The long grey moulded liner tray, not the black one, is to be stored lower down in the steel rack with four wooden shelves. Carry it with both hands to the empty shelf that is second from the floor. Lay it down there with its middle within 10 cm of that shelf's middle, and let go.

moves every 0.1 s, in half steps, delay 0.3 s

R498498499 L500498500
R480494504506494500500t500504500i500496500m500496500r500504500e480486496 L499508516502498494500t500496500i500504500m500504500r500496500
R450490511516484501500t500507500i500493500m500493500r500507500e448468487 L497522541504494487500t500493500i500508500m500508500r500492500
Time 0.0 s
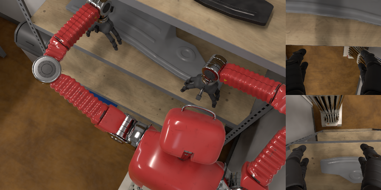C566 R574783377500600500412500547126t518426647i518574647m482574647r482426647e635705325 L468782445500600500588500453126t518574647i518426647m482426647r482574647e424736377

R425488517523476501500t500510500i500490500m500490500r500510500e426458481 L491536564507492479500t500490500i500510500m500510500r500490500
R414490517525474502500t500510500i500490500m500490500r500510500e432470490 L488544580509490473500t500490500i500510500m500510500r500490500
R416490518524474504500t500509500i500490500m500490500r500510500 L487542582509488467500t500491500i500510500m500510500r500490500
R418490517521472505500t500506500i500490500m500490500r500510500 L489538576508488465500t500493500i500510500m500510500r500489500
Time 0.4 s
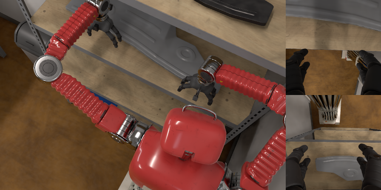C566 R566782380499600509408495538117t518433647i518566647m482566647r482434647e626700322 L468787453508600502590494456117t518567647i518434647m482434647r482566647e425740380

R419488515519470506500t500505500i500489500m500489500r500511500 L488530561508488465500t500495500i500511500m500511500r500489500
R411486512518470508500t500505500i500489500m500489500r500511500 L484524547508486465500t500495500i500511500m500511500r500489500
R408484511520470511500t500507500i500489500m500489500r500511500 L480516533505484466500t500494500i500511500m500511500r500489500
R410482510517470512500t500508500i500489500m500489500r500511500 L482510523503484465500t500493500i500511500m500511500r500489500
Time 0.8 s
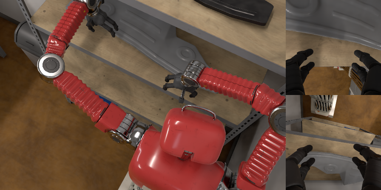C566 R548780384493597524402488517095t518443647i518554647m482554647r482446647e616698324 L466795469531595509589474463094t518556647i518446647m482446647r482553647e425748385

R416478510515470513500t500508500i500489500m500489500r500511500 L484508516502482469500t500492500i500512500m500512500r500488500
R414474511516470516500t500508500i500489500m500489500r500511500 L484506509499478470500t500491500i500512500m500512500r500488500
R411470512516470516500t500508500i500488500m500488500r500512500 L485506501499474472500t500491500i500512500m500512500r500488500
R412466511516470516500t500508500i500495500m500495500r500505500 L490506499498472474500t500491500i500505500m500505500r500495500
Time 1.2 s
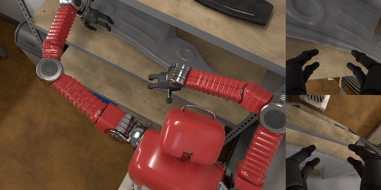C566 R529776387479592532402480494072t518452647i518541647m482541647r482459647e609699328 L463798475552584516584453473073t518548647i518460647m482460647r482540647e421759385

R416460512515472518500t500509500i500495500m500495500r500505500 L496508499497470478500t500491500i500505500m500505500r500495500
R422454514514474520500t500510500i500496500m500496500r500504500 L496508499498468482500t500490500
R428452514514476520500t500501499i500497499m500497499r500503499 L496508499497468484500t500495500
R432450515514478520500t500508498i500486496m500486496r500514496 L494508500496466486500t500494500
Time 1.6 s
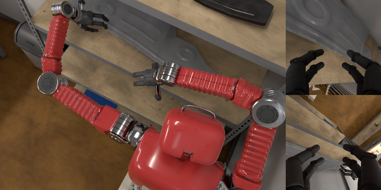C566 R509769389461585536409471470053t518463647i518531647m482531647r482469647e605703333 L461800476563573527577437490052t518537647i518469647m482469647r482531647e420784383

R448462510512484515500t500503500i500499500m500499500r500501500 L494506500497474491500t500497499i500505499m500505499r500495499
R477480505506492508500t500504501 L498502499499488496500t500493498i500510497m500510497r500490497
Rt500501501 Lt500499500i500500499m500500499r500501500
Li500497501m500497501r500504501
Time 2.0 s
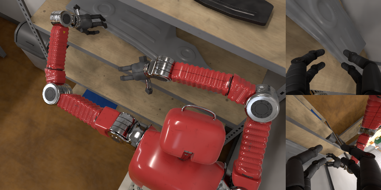C566 R495760392446576536419464454036t518471646i518522645m482522645r482478645e602707338 L460802476562568540571430508041t518529647i518472647m482472647r482528647e421797379

hold
hold
R498498499 L499496497i500499500m500499500
R499496497 L499494497
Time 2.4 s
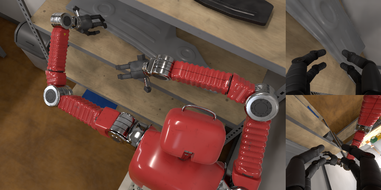C566 R495760393444575536420463453040t518471647i518527647m482527647r482473647e602707338 L460802476562567540571430509039t518528647i518473647m482473647r482527647e421797379

hold
hold
hold
hold
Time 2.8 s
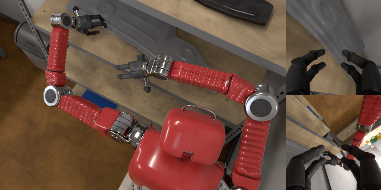C566 R495759392444575536420463453040t518471647i518527647m482527647r482473647e602707338 L460801476562567540571430509040t518528647i518472647m482472647r482528647e421797379

R485496495503490503500 L498504499499484496500
R472494490504482508500 L497508501499470491500
R467494491505478510500 L494512504499464489500
R472494495505478510500 L494510504499464491500
R477496499503478509500 L497512503501464492500
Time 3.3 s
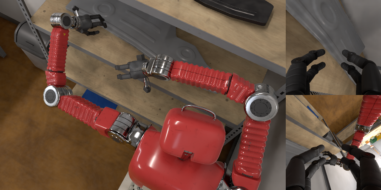C566 R493759392441574534423462449040t518471647i518527647m482527647r482473647e602709340 L460802476560566545568428514040t518528647i518472647m482472647r482528647e421802377

R481500500503478511500 L494510504501464492500
R482506502502480513500 L492512504501464492500
R483510507501480515500 L492510504500464494500
R486518510499480515500 L493510502500464494500
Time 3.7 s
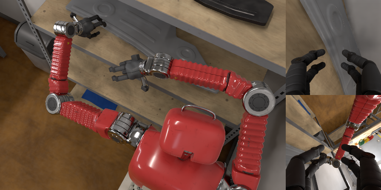C566 R487758391433569527433459438040t518471647i518527647m482527647r482473647e603715345 L459804478552563558559425529040t518528647i518472647m482472647r482528647e422808373

R490524511499480515500 L493508502501462492500
R491530514499482516500 L494508500501464492500
R489536513497482516500 L492510499501464490500
R490544511496484518500 L492506499503464491500
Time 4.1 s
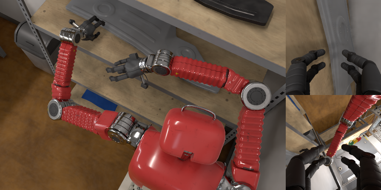C566 R483761392423562516448454428040t518471647i518527647m482527647r482473647e606727354 L457807479538560570545422543040t518528647i518472647m482472647r482528647e423814369

R492550512496484518500 L494506498502464488500
R493556508496484518500 L496504499501466485500
R494556506496486518500 L498506499499470485500
R493536502498492512500 L498502499499480491500
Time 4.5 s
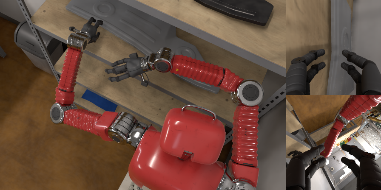C566 R481770395414551503465446423040t518471647i518527647m482527647r482473647e608750363 L454809480520557580524418552040t518528647i518472647m482472647r482528647e425820365

hold
hold
hold
hold
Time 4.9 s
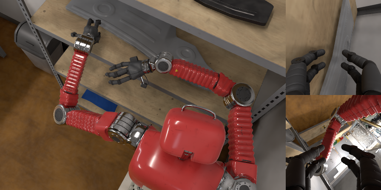C566 R480779396409541495478441422040t518471647i518527647m482527647r482473647e608764366 L454811480510556582507417556040t518528647i518472647m482472647r482528647e427822366

hold
R502498501 L500500500
R502496501
hold
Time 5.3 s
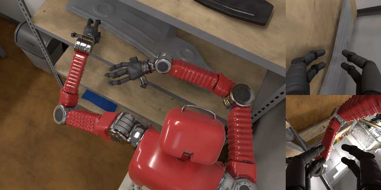C566 R479779396409541495478441422040t518471647i518527647m482527647r482473647e608764366 L454811480510556582507417556040t518528647i518472647m482472647r482528647e427822366

hold
hold
L501498498
R501500498
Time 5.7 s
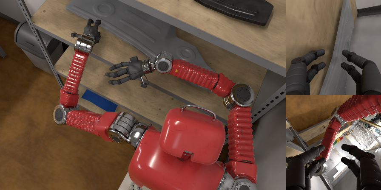C566 R480779396409542495477441422040t518471647i518527647m482527647r482473647e608764366 L454811480510556582507417556040t518528647i518472647m482472647r482528647e427822366

Re500502500 Le503496492
Re500498500 Le504490489
Re500492500 L498498499e504488487
R499500497e500490500 Le506488487
Re500488500 L501500498e507486485
Re500486500 L501500498e508482484
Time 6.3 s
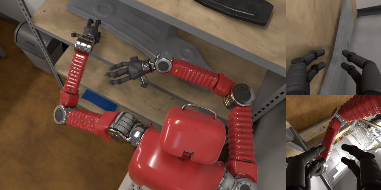C566 R480779396409541495478441422040t518471647i518527647m482527647r482473647e608763366 L454811480510556582507417556040t518528647i518472647m482472647r482528647e428821365

Re502486501 Le508480484
Re500484500 Le508478484
Re500484500 Le510478484
Re500484500 Le510476484
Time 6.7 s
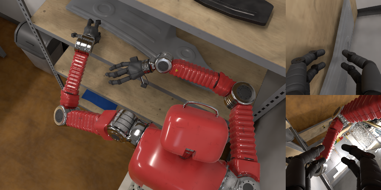C566 R480779396409541495478441422040t518471647i518527647m482527647r482473647e608760366 L454811480510556582507417556040t518528647i518472647m482472647r482528647e430817361

Re501486498 Le510476484
Re499486497 Le510474484
Re499484497 Le510474484
Re499484497 L498496499e509472486
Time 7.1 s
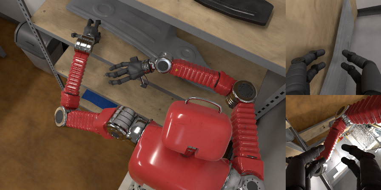C566 R480779396409541495478441422040t518471647i518527647m482527647r482473647e608757366 L454811480510556582507417556040t518528647i518472647m482472647r482528647e431811358

Re499486497 Le511472487
Re499486497 Le510474489
Re499488497 L501496498e508478490
Re499492497 Le507484492
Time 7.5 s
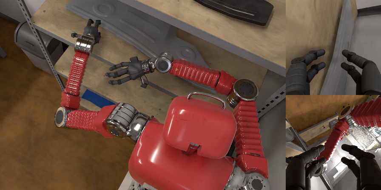C566 R480779396409541495478441422040t518471647i518527647m482527647r482473647e608754365 L454811480510556582507417556040t518528647i518472647m482472647r482528647e433806355

R500496500
Re498494499 L500496500e503492497
hold
hold
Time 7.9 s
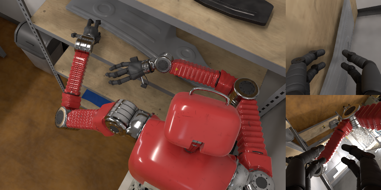C566 R480779396409541495478441422040t518471647i518527647m482527647r482473647e608752365 L454811480510556582507417556040t518528647i518472647m482472647r482528647e435802354

hold
hold
R490534499504504512500
R480574497509508524500
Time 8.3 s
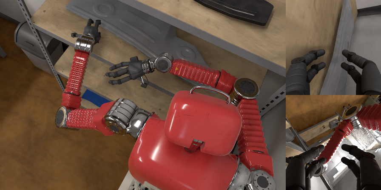C566 R480779396409542495477441422040t518471647i518527647m482527647r482473647e608751364 L454811480510556582507417556040t518528647i518472647m482472647r482528647e435801354

R480590491511512531500
R484578484512514534500
R495566477512516534500
R507546479513518532500e501628416
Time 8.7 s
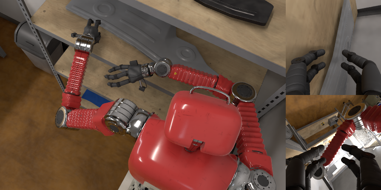C566 R477789396405531500481442421040t518471647i518527647m482527647r482473647e607769360 L454811480510556582507417556040t518528647i518472647m482472647r482528647e435801354

R526528486513522530500e507612410
R544518494511524529500
R561508501511528525500
R572504505510532520500
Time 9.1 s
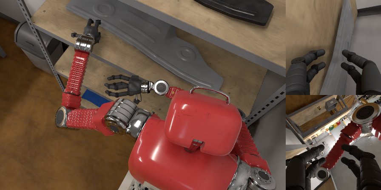C566 R477801393401507513485445418040t518471647i518527647m482527647r482473647e607797343 L454811480510556582507417556040t518528647i518472647m482472647r482528647e435801354

R579498510509534518500
R582492513506536515500
R586486514504538514500
R590480515502538513500
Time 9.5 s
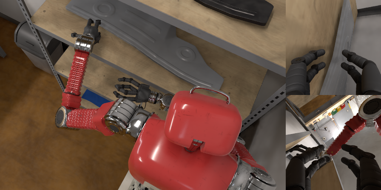C566 R491802394407489534476448418040t518471647i518527647m482527647r482473647e611813322 L454811480510556582507417556040t518528647i518472647m482472647r482528647e435801354

R590474515500536513500
R591468518500538513500
R589464517500538513500
R589462517498538512500
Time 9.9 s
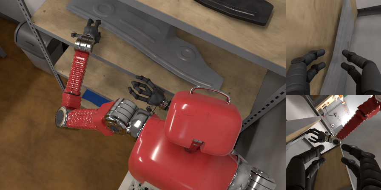C566 R510799398420480557459447425040t518471647i518527647m482527647r482473647e616819306 L454811480510556582507417556040t518528647i518472647m482472647r482528647e435801354

R588462515498536512500
R590462515497538514500
R587464517496538513500e504504474
R585468516492538512500e511500487
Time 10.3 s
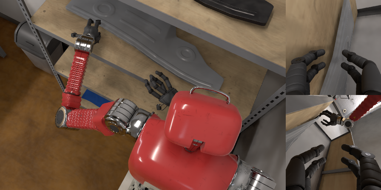C566 R530792403440475576446443439040t518471647i518527647m482527647r482473647e619821297 L454811480510556582507417556040t518528647i518472647m482472647r482528647e435801354

R583474517490536509500e507500492
R581482517489536509500e500502494
R578488513484536509500e497500497
R575492510482534511500e494500500
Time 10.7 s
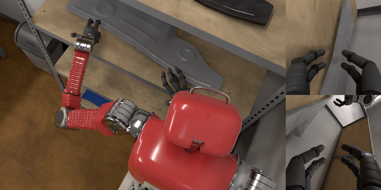C566 R549786407465475590437435458040t518471647i518527647m482527647r482473647e621822293 L454811480510556582507417556040t518528647i518472647m482472647r482528647e435801354

R570498507480530510500e493502502
R569506502475528513500e493502502
R563510496472526514500e494500500
R558512490471522516500e494500500
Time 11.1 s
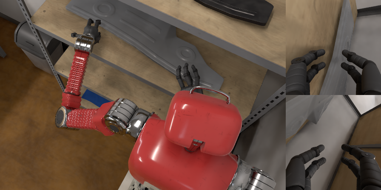C566 R566784410490485598434427482040t518471647i518527647m482527647r482473647e621822293 L454811480510556582507417556040t518528647i518472647m482472647r482528647e435801354

R554514484473518518500e494502498
R549516479471516522500e495502496
R542516474471512522500
R537518470471510524500
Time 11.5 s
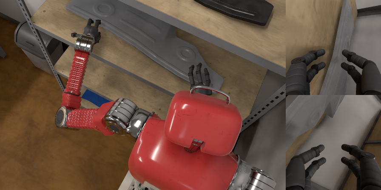C566 R580788409508505600441420509040t518471647i518527647m482527647r482473647e621822293 L454811480510556582507417556040t518528647i518472647m482472647r482528647e435801354

R530520468472508526500
R524522466472506526500
R520528465474506527500
R518534464477506530500
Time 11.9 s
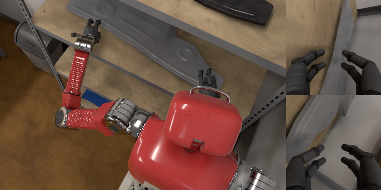C566 R589793403513528595457415531040t518471647i518527647m482527647r482473647e620822291 L454811480510556582507417556040t518528647i518472647m482472647r482528647e435801354

R516538465480508533500
R515542467482510534500
R513544473487512533500
R514544477492514531500
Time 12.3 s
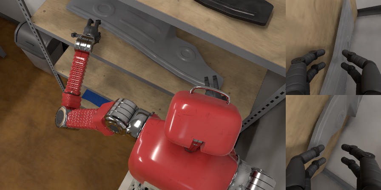C566 R594800396508547588477415547040t518471647i518527647m482527647r482473647e619823286 L454811480510556582507417556040t518528647i518472647m482472647r482528647e435801354

R509528486496508518500
R504510495498504506500
hold
R499496502500500500500
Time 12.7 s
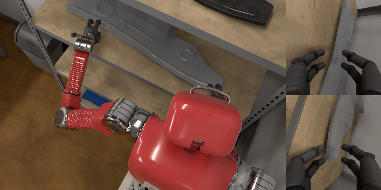C566 R596810390504556583501417556040t518471647i518527647m482527647r482473647e616824277 L454811480510556582507417556040t518528647i518472647m482472647r482528647e435801354

hold
hold
hold
hold
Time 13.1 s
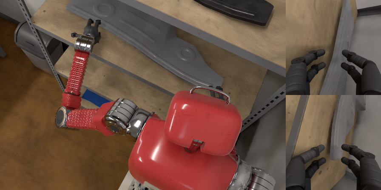C566 R597810390503556583502417556040t518471647i518527647m482527647r482473647e615824278 L454811480510556582507417556040t518528647i518472647m482472647r482528647e435801354

R503516509 L511514518501500498500
R506530519 L521526537
R511526529 L525522544
R513508538 L521506539
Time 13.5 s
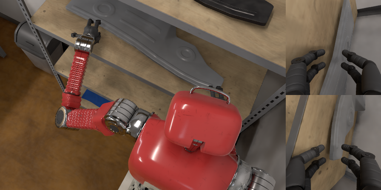C566 R597811391504556583502417556040t518471647i518527647m482527647r482473647e616824277 L454812481510556582507417555040t518528647i518472647m482472647r482528647e436801355

R514498541 L520498536
R513496538 L518496535
R512498534 L517496531
R511498529 L516498527
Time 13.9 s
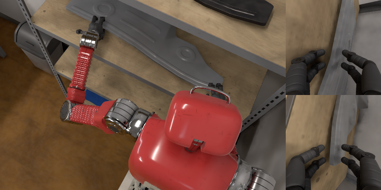C566 R599815397504556583502417556040t518471647i518527647m482527647r482473647e617824280 L459815489510556582506417556040t518528647i518472647m482472647r482528647e439802361

R505498516 L509498516
R501496504
hold
hold
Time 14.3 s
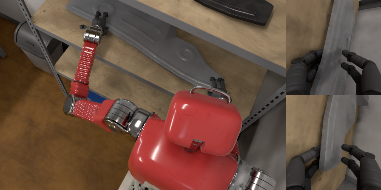C566 R602815404504556583502417556040t518471647i518527647m482527647r482473647e618823287 L462815496510556582507417555040t518528647i518472647m482472647r482528647e442801369

hold
hold
R499498497503500499500t500504500i500496500m500496500r500504500 L499498497504500499500t500496500i500503500m500503500r500496500
R499498497508500496500t500506500i500494500m500494500r500506500 L499498497509500499500t500495500i500505500m500505500r500495500
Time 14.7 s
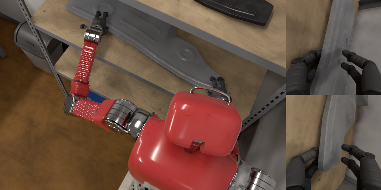C566 R601815404503556583502417556040t518471647i518527647m482527647r482473647e618823287 L462815496510556582507417555040t518528647i518472647m482472647r482528647e442801369

R499498497510500495500 L499498497511500499500t500495500r500494500
R501496498510500495500t500506500i500494500m500494500r500506500 L499496497511500499500t500495500i500505500m500505500r500494500
R500496500508498496500t500506500i500494500m500494500r500506500 L501496498511500497500t500495500i500505500m500505500r500494500
R498496499508498496500t500503500i500494500m500494500r500506500 L501496498511500497500t500495500i500505500m500505500r500494500
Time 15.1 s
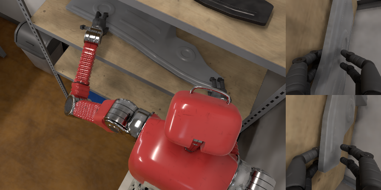C566 R601815404505552585500415552030t518477647i518523647m482523647r482477647e618824285 L462815495511552585506414551031t518523647i518476647m482476647r482524647e443803367

R499496497510500495500t500500499i500494500m500494500r500506500 L501498498511500497500t500495500i500505500m500499500r500494500
R499496497510500495500i500494500m500494500r500506500 L499496497513500498500t500495500i500505500m500498500r500494500
R499496497508500494500i500494500m500494500r500506500 L498496499511500499500t500495500i500505500r500494500
R499498497508500496500i500494500m500494500r500506500 L500498500511500499500t500495500i500505500r500494500
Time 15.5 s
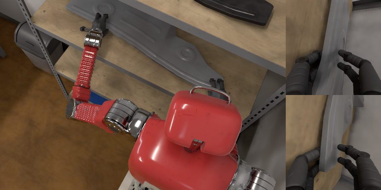C566 R601815404506547588497412547021t518480647i518516647m482516647r482484647e618824282 L462815495511545589505410544020t518517647i518482647m482480647r482517647e444805363

R500498500509500497500i500494500m500494500r500506500 L500498500511500499500t500495500i500505500r500494500
R500498500509498497500i500494500m500494500r500506500 L499498497511500497500t500495500i500499500r500494500
Rt500503499i500493497m500493497r500508497 L499496497t500495500i500499500r500494500
R499496497503500499500t500514495i500481489m500481489r500521488 Lt500495500
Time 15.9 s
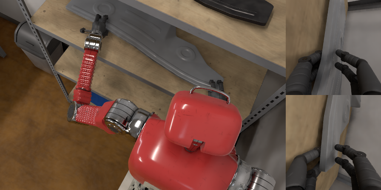C566 R601814404507541591494409541014t518479646i518509647m482509647r482490647e617824279 L462814496512537592505407537008t518511647i518486647m482478647r482510647e446807361

Rt500523490i500470479m500469479r500533478 Lt500497498i500508497m500507498r500494497
Rt500522489i500469477m500467476r500537474 Lt500490495i500520492m500519494r500484491
Rt500516492r500537474 Lt500481489i500533483m500531486r500472482
Ri500470479m500469478 Lt500478486i500538477m500533482r500466476
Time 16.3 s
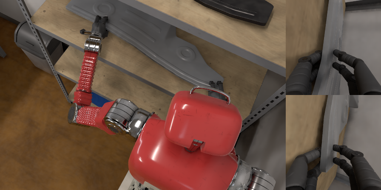C566 R601814404507538592493408539000t518488643i518503644m482504645r482491647e617824277 L462814495512534593504406534003t518505646i518486647m482479646r482504647e446807360

Rr500537475 Li500537477m500529484r500467476
Rt500515493r500536476
Li500537476
hold
Rr500537474
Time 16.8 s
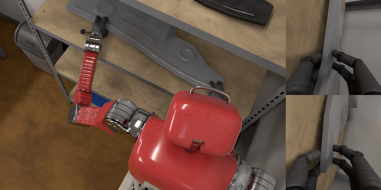C566 R601814404507537593493408538000t518489643i518503644m482504644r482491646e617824277 L462814495512534593503406534000t518502644i518489646m482488644r482501645e446808360

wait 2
R498486493510500491500r500536475 L498484493513500494500
R497472491523500482500 L494470487524500485500
R494464487529498478500 L489464482530498480500
R494464487531498477500t500513494i500471481m500471480 L487460477532498479500i500536477m500530483r500470478
R497468489533496477500 L484462471535496478500
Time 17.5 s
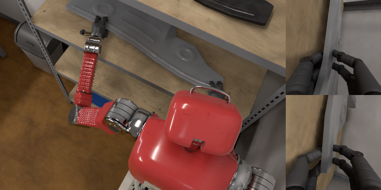C566 R601812404509530595488405530000t518490643i518503644m482502644r482490647e616824274 L462812495513526596499403526000t518502644i518490646m482487644r482500644e447809357

R501470492533494477500e489500469 L480466464532494479500
R500474494531492477500t500512494i500469479m500472479r500539474e490498473 L474472451532492479500
R501478492530492479500e486498474 L469474437532490481500
R496478480527490482500e481496468 L462474420529488484500
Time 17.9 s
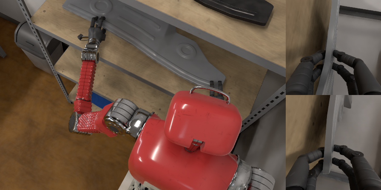C566 R600804402508506600474404508000t518491643i518504644m482502644r482489647e614824267 L458805489512501599484401503000t518503645i518491645m482487644r482500645e448812349

R492478468522488486500 L459476408521488488500
R490478461519490487500 L457476401518490489500
R489478458516492489500 L461476402518490491500
R486478455516492491500 L461476402515490492500r500471479
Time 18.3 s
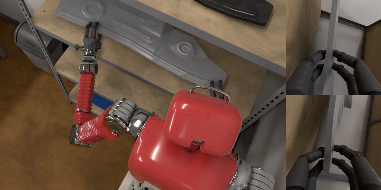C566 R599800398499487599464408487000t518491643i518504644m482501644r482489647e612823260 L451800473503481598474405482000t518503645i518491645m482487644r482500645e449814333

R486476455513492492500 L463478403513490494500e507486411
R484478453513492494500 L462476401512492496500e505478411
R485478451513492494500 L464478399512492496500e504472413
R483480450513494494500 L464480401512492496500e503466415
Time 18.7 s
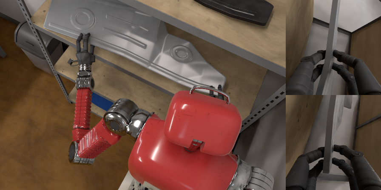C566 R596795389491477597461411475000t518491643i518504644m482501644r482489647e609821251 L442795453494471596471409471000t518503645i518491645m482487644r482500645e450812314

R482482452513494494500t500511495r500540473 L463484403512492496500
R482492452513492494500 L464492401512492496500
R482502452513492494500 L465502402512492496500
R482516454512494496500 L467516404512490496500
